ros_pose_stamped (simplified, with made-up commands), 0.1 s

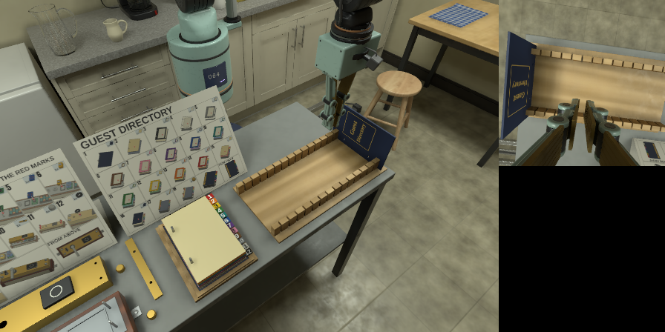R 891 -34 1073, 0 -1 -100, 0 -100 1, 11. Base. Camera 1310 -580 1618, -56 36 -74, 57 82 -4
pose: {position: {x: 0.8907, y: -0.0337, z: 1.0730}, orientation: {x: 1.000, y: -0.002, z: 0.001, w: 0.006}}
gripper: {position: 0.0110}
base: {forward: 0.0000, left: 0.0000, turn_left: 0.000}

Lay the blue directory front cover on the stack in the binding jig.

pose: {position: {x: 0.8909, y: 0.0195, z: 1.0732}, orientation: {x: 1.000, y: -0.001, z: 0.000, w: 0.000}}
